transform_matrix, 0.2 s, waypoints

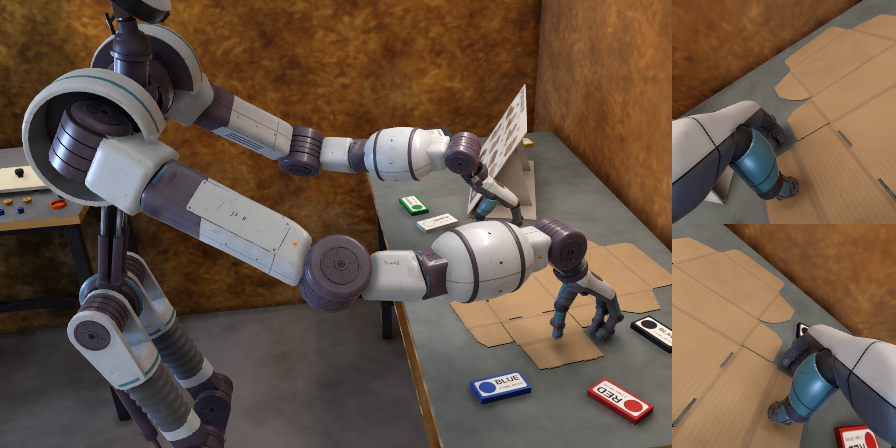R 931 -152 27, -15 -3 -99, 96 22 -16, 70, tips 21 13 154, 29 102 155, 6 104 154. L 839 276 26, -14 -4 -99, -96 -22 15, 65, tips 21 -16 153, 30 -101 154, 6 -101 155. Base. Camera 487 -1345 946, -4 88 -47, 100 0 -7
right matrix: -0.222 0.963 -0.153 0.931 0.975 0.220 -0.032 -0.152 0.003 -0.156 -0.988 0.027; gripper: 0.070; thumb: 0.021 0.013 0.154; index: 0.029 0.102 0.155; middle: 0.006 0.104 0.154
left matrix: 0.224 -0.964 -0.142 0.839 -0.974 -0.221 -0.039 0.276 0.007 0.147 -0.989 0.026; gripper: 0.065; thumb: 0.021 -0.016 0.153; index: 0.030 -0.101 0.154; middle: 0.006 -0.101 0.155
base: 0.000 0.000 0.000

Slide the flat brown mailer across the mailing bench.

right matrix: -0.223 0.963 -0.154 0.928 0.975 0.220 -0.041 -0.151 -0.006 -0.159 -0.987 0.025; gripper: 0.071; thumb: 0.022 0.012 0.154; index: 0.031 0.104 0.155; middle: 0.006 0.103 0.154
left matrix: 0.224 -0.964 -0.142 0.838 -0.974 -0.221 -0.039 0.274 0.006 0.147 -0.989 0.026; thumb: 0.021 -0.015 0.153; middle: 0.006 -0.101 0.154
base: 0.001 0.000 0.000
